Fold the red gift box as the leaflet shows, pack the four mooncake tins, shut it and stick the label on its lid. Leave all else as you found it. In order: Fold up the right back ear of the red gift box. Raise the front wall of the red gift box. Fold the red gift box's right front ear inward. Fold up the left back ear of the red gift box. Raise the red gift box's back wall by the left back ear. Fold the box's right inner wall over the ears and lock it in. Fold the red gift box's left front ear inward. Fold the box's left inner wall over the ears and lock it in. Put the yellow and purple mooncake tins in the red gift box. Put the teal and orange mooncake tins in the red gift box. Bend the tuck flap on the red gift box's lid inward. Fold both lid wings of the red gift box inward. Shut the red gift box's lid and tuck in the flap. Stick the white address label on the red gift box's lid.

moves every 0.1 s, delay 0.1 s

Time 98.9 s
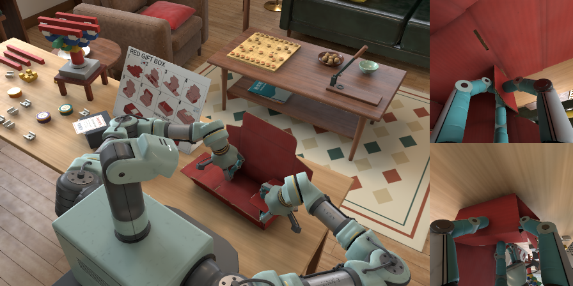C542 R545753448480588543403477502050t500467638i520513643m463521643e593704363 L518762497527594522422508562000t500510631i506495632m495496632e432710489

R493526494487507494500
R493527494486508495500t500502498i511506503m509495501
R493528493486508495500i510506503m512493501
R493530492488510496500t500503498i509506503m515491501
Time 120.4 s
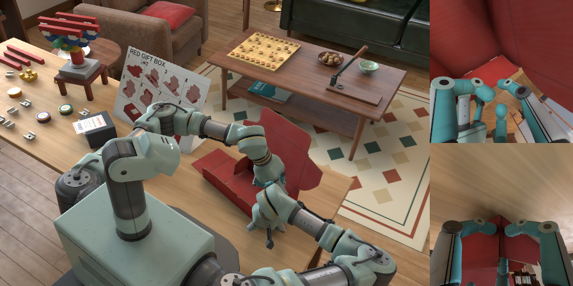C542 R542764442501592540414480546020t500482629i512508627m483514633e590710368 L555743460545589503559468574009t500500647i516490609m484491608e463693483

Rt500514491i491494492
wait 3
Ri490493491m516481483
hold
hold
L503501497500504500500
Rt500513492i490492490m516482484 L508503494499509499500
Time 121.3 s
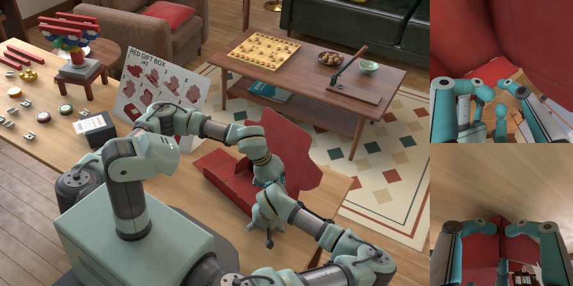C542 R542764443501592540414480546020t500483629i512509627m483514633e590710369 L555743459545589503559468574009t500500647i516490609m484491608e463693483

L512505491499512499500
L513506491499512499500
L508506493500508500500
L503507497
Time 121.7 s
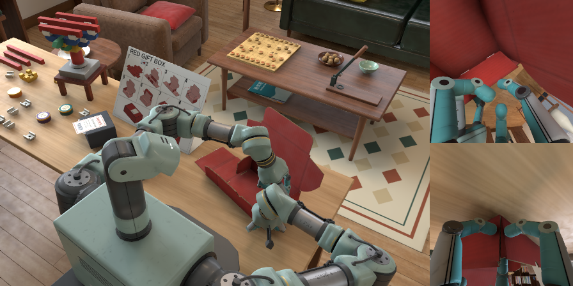C542 R542764442501592540414480546019t500483629i512507625m482513633e590710369 L559745456545589496568468566009t500500647i516490609m484491608e466695482

L500507499
L499507499
L499507499
L499507499
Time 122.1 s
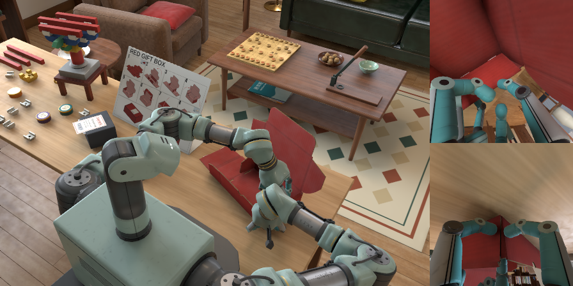C542 R542764442501592540414480546019t500483629i512507625m482512633e590710369 L559748456545589496569468565009t500500647i516490609m484491608e466697481

L499506499
Rt500512493i491493491m517485484
L499501499
L499501499
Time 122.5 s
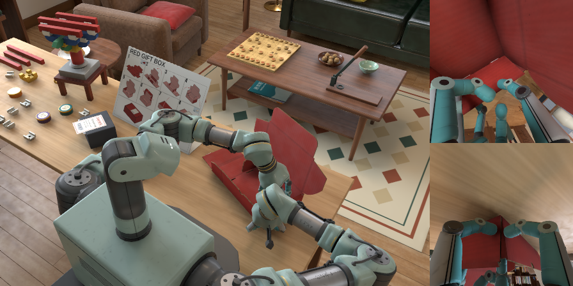C542 R542764442501592540414480547018t500483629i511507625m482511633e590710368 L559750456545589496569468565009t500500647i516490609m484491608e466698481

hold
L499501500
L499503500
Ri491492490m518486484 L499505500
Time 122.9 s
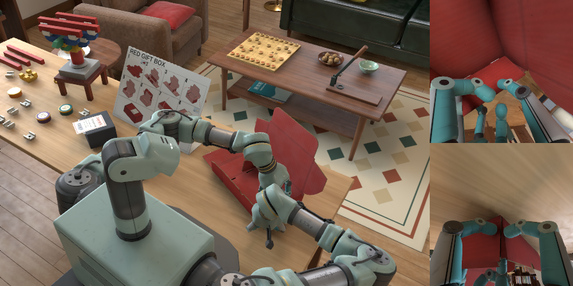C542 R542764442501592540414480547018t500483629i511507625m482511633e590710368 L559751456545589496569468565009t500500647i516490609m484491608e466698481

L499507500
L499507499
hold
hold
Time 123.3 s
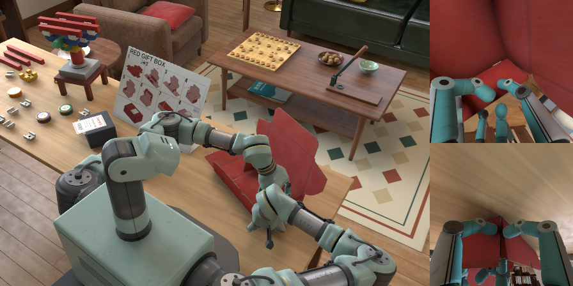C542 R542764442501592540414480547017t500483629i511505623m482511633e590710368 L559753457545589496569468565009t500500647i516490609m484491608e466700481

hold
hold
Lt500499500
hold
Rm518487485
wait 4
Lt500499499
hold
R498499500
Rt500511494i491493491m519488485
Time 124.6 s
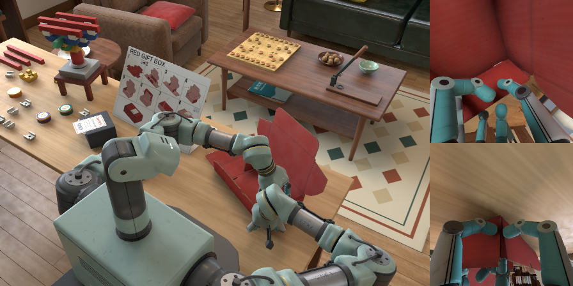C542 R542764442501592540414480547017t500483629i511505623m482511633e590710368 L559753456545589496569468565009t500500647i516490609m484491608e466700481

hold
hold
hold
L499493502
L499487504499501500500
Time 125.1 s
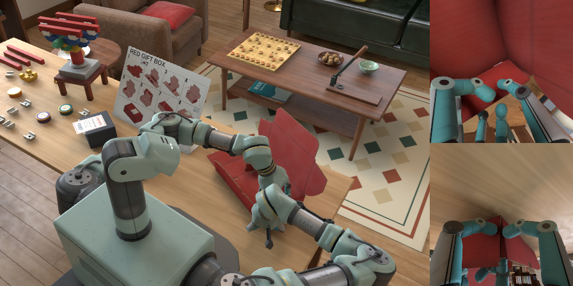C542 R541764443501592540414480547017t500483629i511505623m483512633e589710369 L559753456545589496569468565009t500500646i516490609m484491608e466700481

L500483505496501503500
L502484503491501507500t500501500
L504485502488501509500
L505485500486501510500
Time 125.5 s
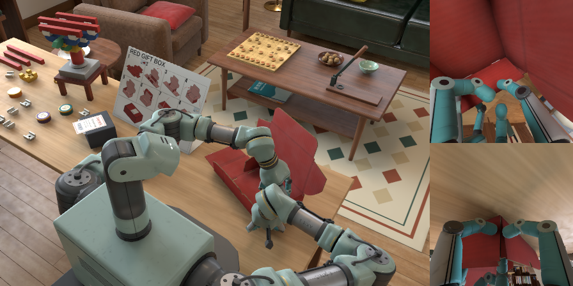C542 R541764443501592540414480547017t500483629i511505623m483512633e589710369 L560748458539591488571478566009t500500646i516490609m484491608e468696480

Rt500510494i492495492m516489487 L504485500486501510500
Rt500507497i496497496m511492492 L504486499486501509500
L505491495490501507500
L506498490
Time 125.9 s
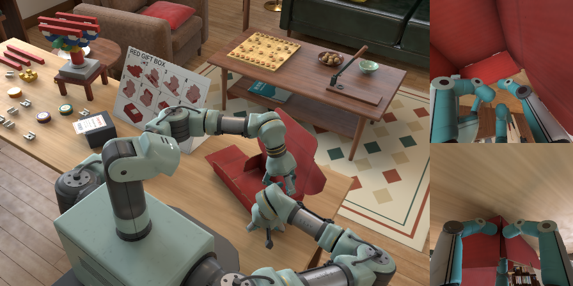C542 R541764443501592540414480547017t500483629i511505623m483512633e589710369 L561744457529592473574497568009t500500646i516490609m484491608e474693477

Rt500508496i494497495m512491490 L505501490499500501500
Rt500509495i493496493m514489488 L502501494
Rt500510494i492495492m516489487
Ri491495492m516488487
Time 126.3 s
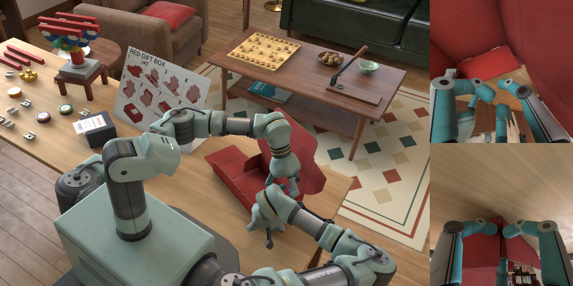C542 R541764442501592540414480547017t500484629i511505623m483512633e589710369 L563745455528592472574498568009t500500646i516490609m484491608e476693476

hold
Rt500510494
Rt500509495i493496493m514490489
Rt500506496i495497495m511492491 L498502500500499500500
L497505501500498500500
L497508501
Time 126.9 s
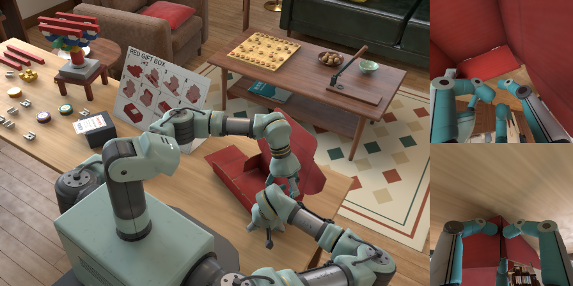C542 R541764443501592540414480547017t500484629i511505623m484512633e589710369 L563745455528592472573498568009t500500646i516490609m484491608e476693476

L497508501
L498508500
L498508500t500500501
Rt500508496i494497495m512491491 L498511499
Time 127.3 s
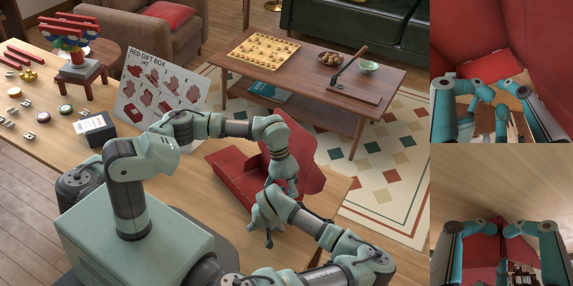C542 R541764443501592540414480547017t500484629i511505623m484512633e589710369 L563747455529592473572498569010t500499645i516490609m484491608e475695476

Rm512491490 L498514499
Ri493496494m513491490 L497516498t500503503
Rt500509495i492496493m514490489 L497518497t500505504
Rt500511494i490495492m516489487 Lt500507505
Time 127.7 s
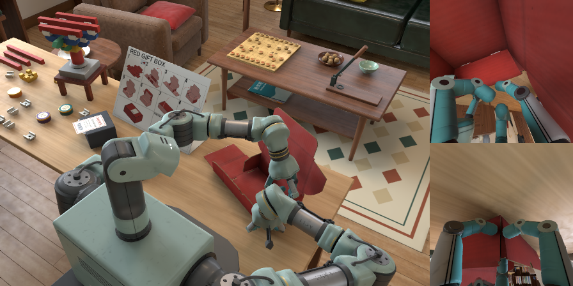C542 R541764442501592540414480547016t500484629i511505623m484511633e590710369 L563748456530592473572497569013t500494643i516490609m484491608e475696476

Rt500511493i490495491m516489487 L497517496500500502500
Rm515490488 Lt500510506
Rt500512492m513491489 Lt500511507
hold
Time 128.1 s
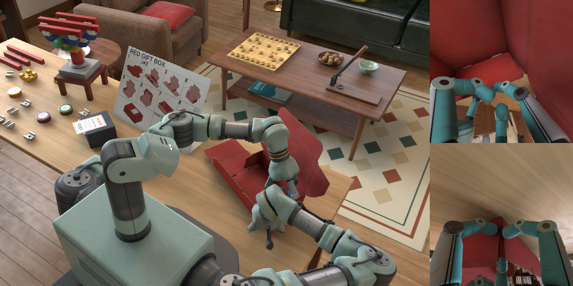C542 R542764442501592540414480547013t500484629i511504622m487509631e590710368 L563749455529592473572497569014t500492642i516490609m484491608e475696476

Rm512492491 Lt500513508
Lt500508504
hold
Rt500509494i494494493m514492488 Lt500504502
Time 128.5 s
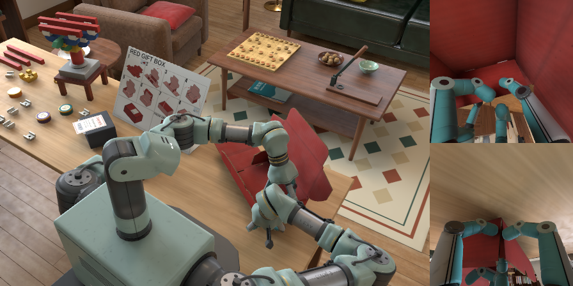C542 R541764443501592540414480547011t500487627i508505620m485510633e589710369 L562753455528592473572498569013t500506650i516490609m484491608e475698475

Rt500513495i493497502m521488484
L499498500t500499500
L497498503t500498499
Rt500510495i495496500m521486482 L491498518497498501500t500496498
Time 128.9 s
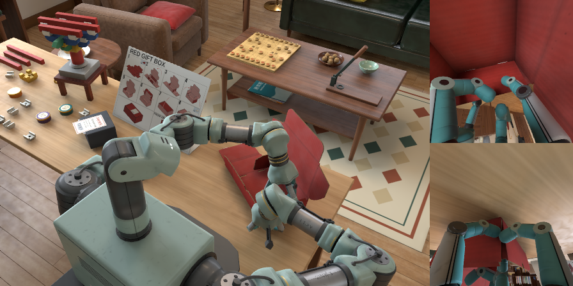C542 R541764442501592540414480547007t500490628i505504620m485512635e589710369 L563753455528592473572498569014t500508652i516490609m484491608e475698475

Rt500508496i496496499m519487483 L485499533494496502500t500494496
Rt500506497i497497500m516488486 L484501536492490504500t500494496
Rt500505499i498498501m513489489 L487502527492485505500t500495497
Rt500504499i499499501m511490490 L491503517492481505500
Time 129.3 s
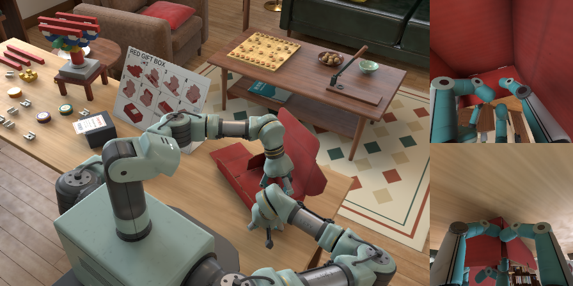C542 R541764443501592540414480547007t500490629i505503621m487513635e590710369 L559753465527591469568505574010t500502647i516490609m484491608e472698478

Rt500503500i499500501m510490492 L493503513493480505500
Rt500502500m509491492 L494504513493479505500
Rm508491493 L494504512493479505500
Rt500501501i500500501 L494504513493479505500
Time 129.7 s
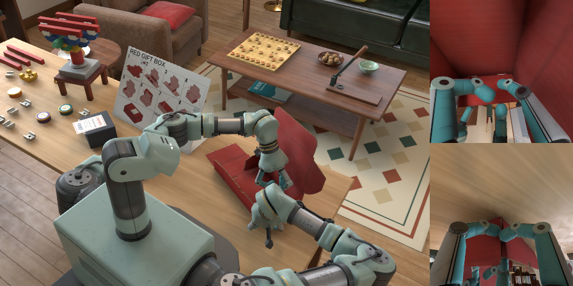C542 R541764443501592540414480546007t500489629i505503621m487513635e589710369 L557755470529590468548516587009t500500647i516490609m484491608e469700479

Ri500501501m507492493 L493504513493479505500
Rt500501501i501501501 L494504513493479506500
Rt500501501m507492494 L494506512493480505500
Ri501501502 L496515508495486504500
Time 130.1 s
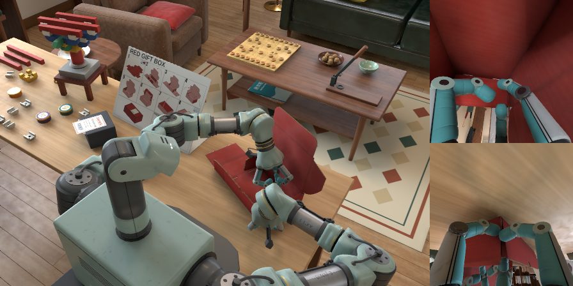C542 R541764443500592540414480546008t500489630i505503621m486513635e590710369 L555757474531589468523526594009t500500647i516490609m484491608e467702480

Rm507491494 L497525503
L498528500
L499523499
L499517499
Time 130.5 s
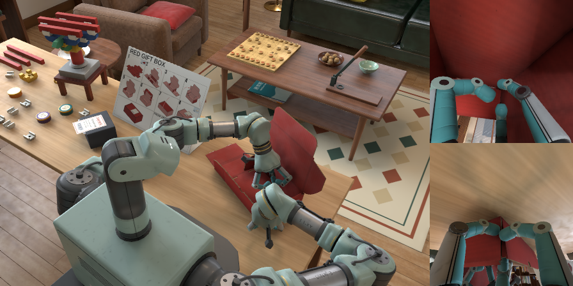C542 R541764443500592540414480546008t500488631i505502621m486513635e589710369 L554765476532589467514530595009t500500647i516490609m484491608e467707478

L499514499
Rt500500501m506491494 L499510498
Lt500503502
L498506497t500506504
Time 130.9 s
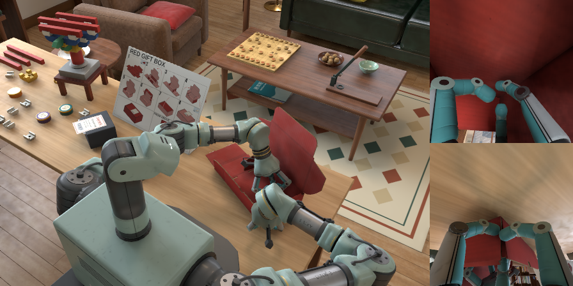C542 R541764443501592540414480546008t500488631i506502622m486512635e589710369 L555768477532589468514529595012t500495643i516490609m484491608e468708478

hold
Ri501502502 Lt500508505
R500500499500499500500m505494495 Lt500509506
R501500500497495500500i500501501m502498499 L498506496t500511506
R502499500494491499500t500499500i501500500m499500500e501489506 L498508496t500512507
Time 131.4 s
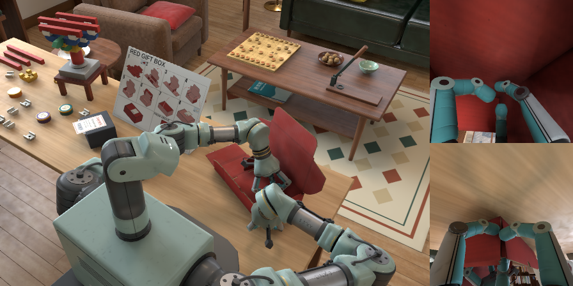C542 R541764443500592539413481545009t500488631i506502622m486513635e590710369 L555768477532589468514529595013t500494643i516490609m484491608e468708478

R502499501492487498500t500498500i502501500m498501500 L498509497t500513507
R502499501492485498500t500496500i503502500m497501500 L498510497t500514507
R502499501492485499500t500495500i504502501m497501500 Lt500515508
R502499501491485499500t500487502i514509507m491502498
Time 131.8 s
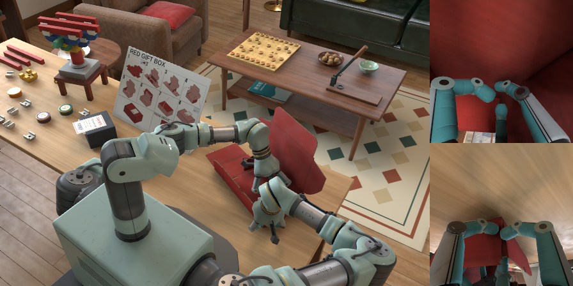C542 R542764443496595530406486532016t500484632i508504622m482515636e590705372 L555768477533589468514529595013t500494642i516490609m484491608e468708478

R502499501491485499500i514509509m491501497 Lt500516509
R502498501492485498500t500496500i507505507m497497496 Lt500517509
R502498501494484498500t500495501i507505505m494498497 Lt500518510
R503498502496484498500t500496500i505503503m496497498 Lt500519510
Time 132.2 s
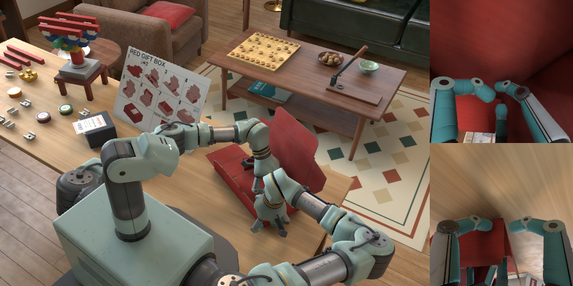C542 R542764443493598520402490516036t500475633i520511631m475516632e589701376 L555768477533589467514529595013t500494642i516490609m484491608e468708478

R503499502497484499500t500496500i505503502m496498498 Lt500520511
R503499502498484499500i503502501m499498499 Lt500521511
R503499502498484499500 Lt500523511
R503499502499484499500m502498500 Lt500524511
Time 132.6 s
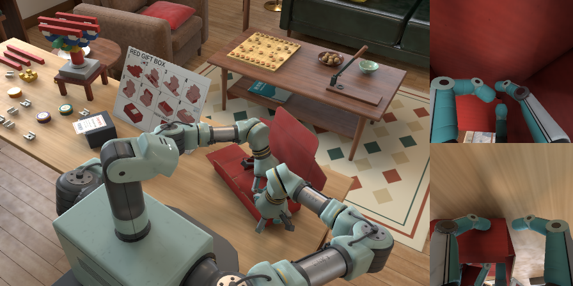C542 R543764444491598515400491497044t500471633i525514633m470515631e588698377 L555768476533589467514530594012t500495644i516490609m484491608e468708478

R506499503499489499500m503498500 Lt500525511
R509499505499494499500m504498501 Lt500526512
R512499506498499499500
R512499507498500499500m504499501 Lt500527512
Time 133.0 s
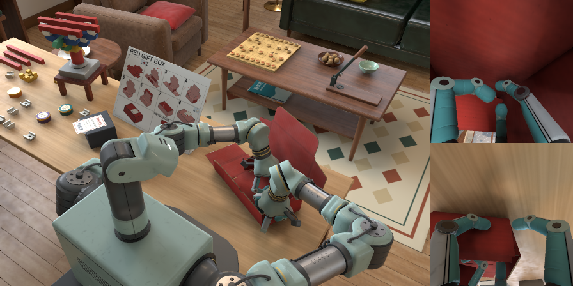C542 R546763445491599513401492487043t500471633i525514633m472515632e588697378 L555767476533589467514530594012t500496644i516490609m484491608e468708478

R512499507m504499500 Lt500528512
R513499507499500498500t500499500i501501500
R515499508500503496500 Lt500528511
R517499510501505494500m503498499
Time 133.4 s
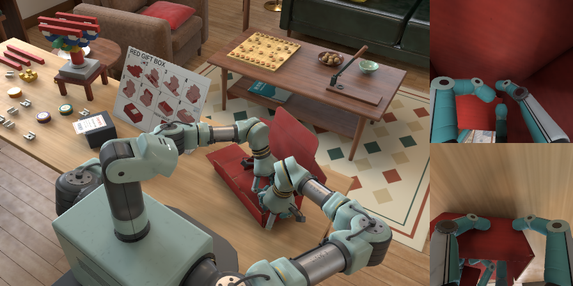C542 R550763447493599511401494487044t500470633i526515633m474516633e588695380 L555767476533589467514530594011t500496645i516490609m484491608e468708478

R518499511502507493500 Lt500529511
R519499511502507492500m503497499
R519499511502507492500
R518499511502506492500 Lt500530511
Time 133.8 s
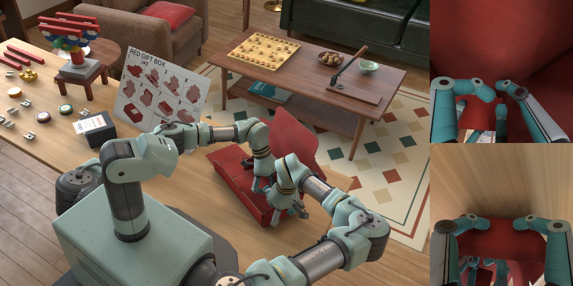C542 R556763451502599514400503495044t500470633i526515633m474515633e587694382 L555767476533589467514530594011t500496645i516490609m484491608e468708478

R514500508501505494500
Rm502497498
Lt500531511
L499513498
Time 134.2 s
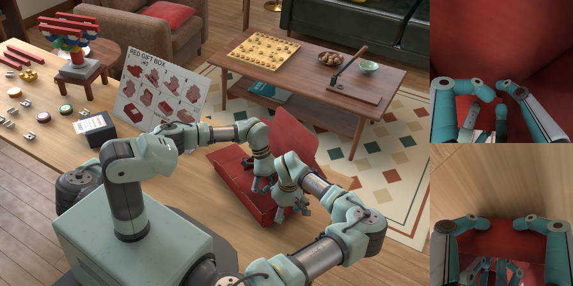C542 R560763453508599514400508500044t500470633i526515633m474515632e586693383 L555767476533589467514530594011t500497645i516490609m484491608e468708478

Lt500531511
Rt500505500i496498500m501499500
R501500498t500506500i496497500m500499500 Lt500531511
Rt500506500i496497500m500500501
R502500497499500500500t500504500i496497500
R502500498t500503500i495498500 Lt500530511
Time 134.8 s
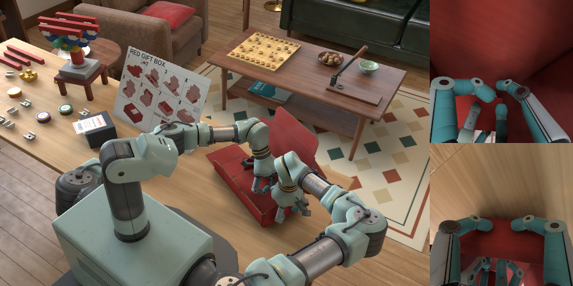C542 R560763453508599514400508500038t500476633i522512633m473516633e586693383 L555767476533589467514530594011t500498645i516490609m484491608e468708478

R502500498498500499500i495498500
R502500498t500502500i495498500m499500500
R502501497498500499500t500502500i496497500
R503501497t500503500i496497500
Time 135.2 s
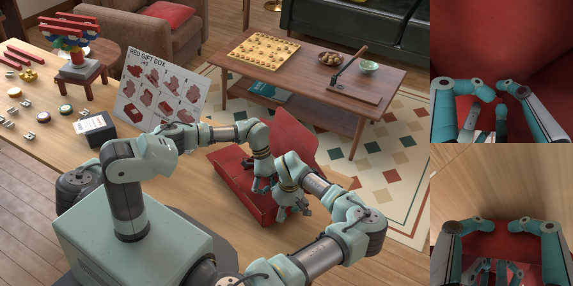C542 R561763453509599513400509500033t500479633i517510633m472517634e586692383 L555767476533589467514530594010t500498644i516490609m484491608e468708478

R502501498t500503500i496497500 Lt500531512
R502502499t500503500i495497500
Rt500503500i495497500
R501503499t500503500i495497500
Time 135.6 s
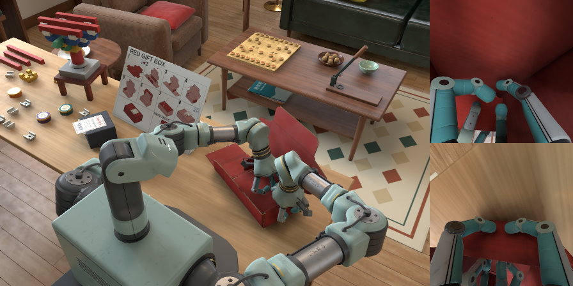C542 R561763452509599512400509499028t500482633i512507633m470518634e586692383 L555767476533589467514530594010t500498644i516490609m484491608e468708478

R500503499t500503500i495497500
R500504499t500503500i495497500 Lt500532512
Rt500503500i495497500
R501504499t500503500
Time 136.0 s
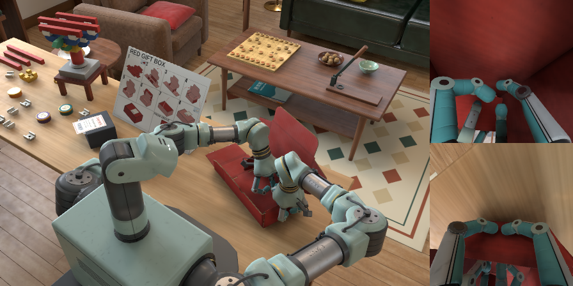C542 R561764452509599512400509500022t500486633i507503633m469518634e586693383 L555767476533589467514530594010t500498644i516490609m484491608e468708478

R501504499t500504500i499500500
R501505500t500504500i500501499
R501506500t500504500 Lt500533512
R500506499t500505500
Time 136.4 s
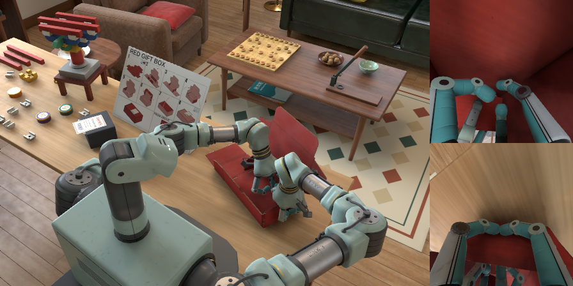C542 R561764452509599512400509500019t500490633i505503633m469518634e586693383 L555767476533589467514530594010t500498644i516490609m484491608e468708478

R500505499t500505500
R500504499t500501499i498499499m504498500
Rt500506494i490494492m514492495
Rt500512488i482489483m523487488 Lt500534512
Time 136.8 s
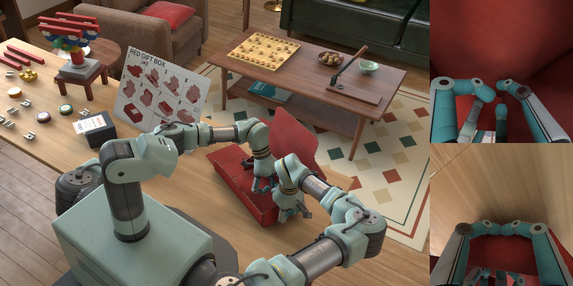C542 R561765452509599512400509500018t500492634i506504633m468518634e586694383 L555767476533589467514530594010t500498644i516490609m484491608e468708478

Rt500516486i478487477m528485483
hold
Ri479488479
Rm524488484
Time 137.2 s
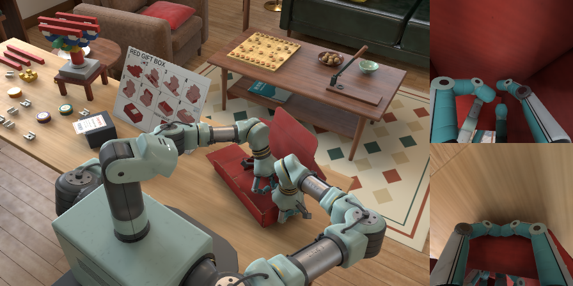C542 R561766452509599511400509500012t500494631i505503631m473514633e586694383 L555767476533589467514530594010t500498644i516490609m484491608e468708478

L499511500
L497504500
R501500500500500500500 L496496500t500534513
L495488501t500533512
L493482503502500500500
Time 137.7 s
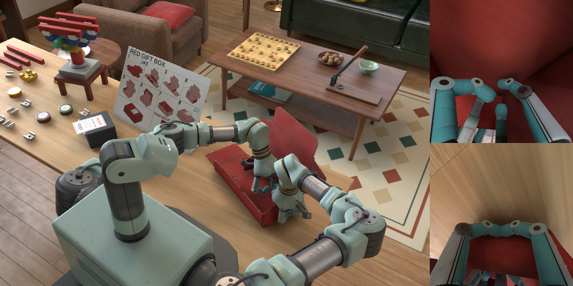C542 R561766452509599511400509500012t500494631i505503631m473514633e586694383 L554765475532589467515530594013t500505650i516490609m484491608e467707479

L484475500507501497500t500525506
L474467497513503494500t500518503
L466458492519505492500t500495499
L463455490521506491500t500477494
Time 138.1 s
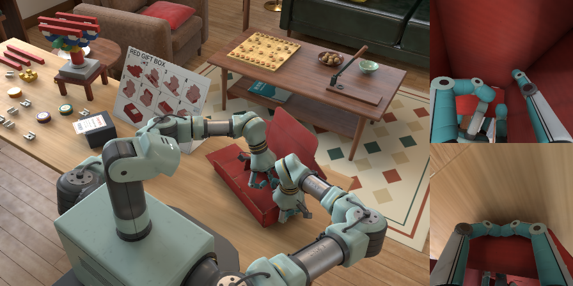C542 R562766452509599511400509500012t500494631i505503631m473514633e586694383 L549757476535590475517520596031t500534657i516490609m484491608e455702485

L469462483521507492500t500475493
L477474475521508492500t500481493
L485484467521509493500t500488495
R499500499500500500500 L488487465522510493500t500491496
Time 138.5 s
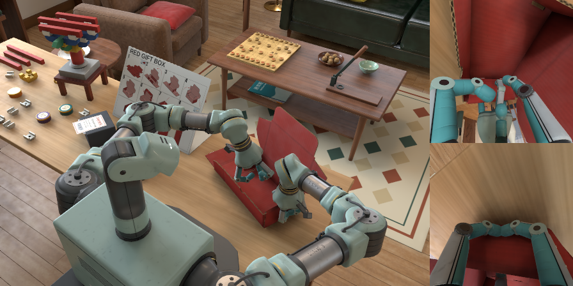C542 R562766452509599511400510500012t500494631i505503631m473514633e586694383 L539746471544590495526493596014t500507650i516490609m484491608e445695490

L489488464522510494500
L489488464521510494500
L497493464519507495500
L506499464516504496500
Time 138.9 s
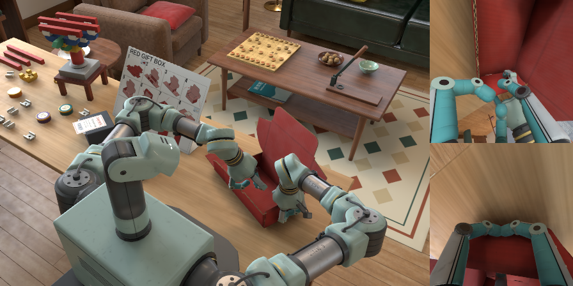C542 R562766452510599511400510500012t500494631i505503631m473514633e586694383 L535742460551585512535467588009t500500647i516490609m484491608e447691490

L515505463513501497500
L518506463512500497500e550493482
L517507471509500497500e542491483
L513508481e529492487
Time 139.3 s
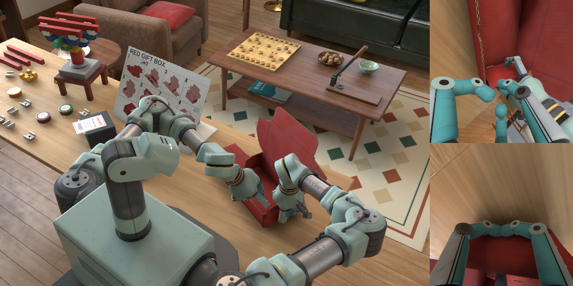C542 R562766452509599511400510500012t500494631i505503631m474514633e586694383 L540743448555580524535452581009t500500647i516490609m484491608e463688484

L508506492e514496493
Rt500516487i478487478m524487483
hold
hold
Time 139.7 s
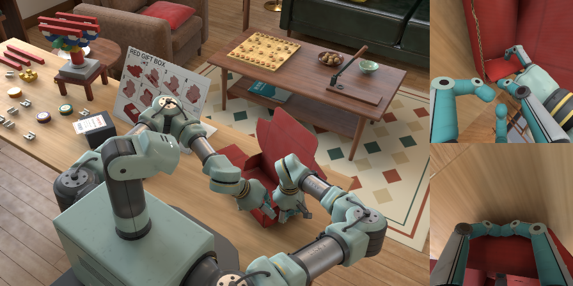C542 R562766452509599511400510500012t500494631i505503631m474514633e586693383 L543745445556578527534449579009t500500647i516490609m484491608e466686482

L501502499500499500500e504494498
L504504498500498500500e508493496
L504506498e509493495
L502508498e506497497
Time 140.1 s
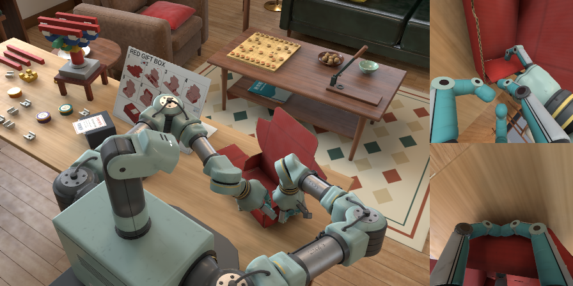C542 R562766452510599511400510500012t500494631i505503631m474514633e585693383 L544746444556579527533449579009t500500647i516490609m484491608e468684481

L500508499e504495498
L499508500e504496498
hold
L499506500
